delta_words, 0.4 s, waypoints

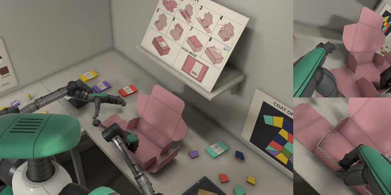R -90 1128 886, -6 100 -6, 59 9 80, 0, tips 17 42 124, 22 55 126, 5 53 124, -13 49 121, -28 51 110. L -165 1085 1069, 52 47 -71, -81 1 -59, 96, tips 15 36 106, 21 -130 107, 4 -130 109, -12 -131 104, -31 -125 84. Base. Camera 1972, 0 68 74, 100 0 0

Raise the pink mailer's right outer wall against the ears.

R right 1 down 11 near 3 tipnear 1 open 1t505541474i497474487m500490494r501495497l500500500 L right 57 down 43 near 31 cw 3t500499501i500500500m500500500r500499500l500500500 B500500500
